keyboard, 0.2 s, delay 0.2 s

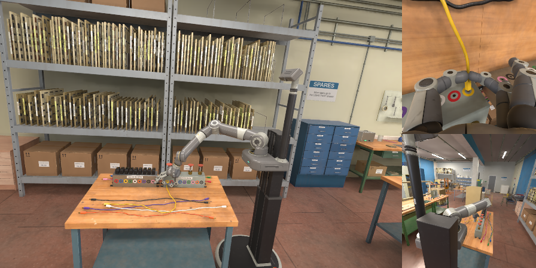R -211 869 1667, -38 92 2, -92 -38 -6, 0, tips 0 -13 159, 30 95 176, 0 8 162, -30 95 176. Base. Camera 925, 2 24 97, 100 -8 0

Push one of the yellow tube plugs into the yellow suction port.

> a1 r1 w7 i1 q3 l1 thumb 0 1 -1 middle 0 -1 -1
